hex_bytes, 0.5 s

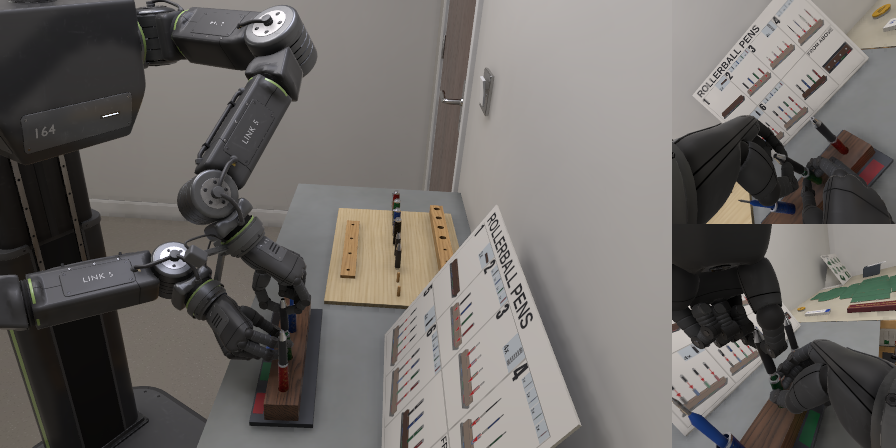R -69 544 653, 83 53 18, 20 1 -98, 8, tips 13 29 104, 21 50 105, 5 49 105, -8 36 47, -18 35 43. L -63 490 653, 7 100 1, -98 6 19, 2, tips 15 -28 90, 15 -47 92, 6 -38 52, -9 -36 47, -18 -35 43. Base. Camera 616, 1 46 89, 100 -2 0

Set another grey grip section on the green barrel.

800800800800800800FFF8008008008008008008008008008008008008008008008018078448187F9800FFF800800800800800800800800800800800800800800800800800800
